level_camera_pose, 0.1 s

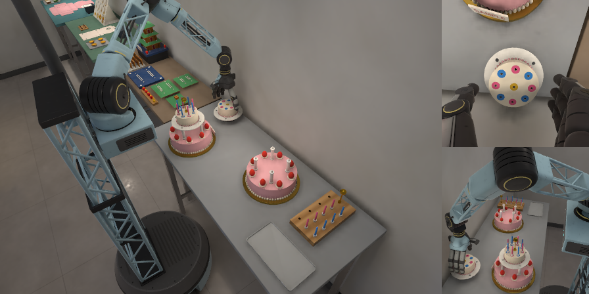R -38 955 1389, -1 100 2, -58 -2 81, 149, tips 0 -87 176, 30 85 178, 0 85 178, -30 85 178. Camera 1075, -5 69 72, 100 8 0
R490739597499600502442498581149t500500500i500500500m500500500r500500500

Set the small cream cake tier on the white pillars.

R491745597499600502442498581145t500504500i500499500r500499500
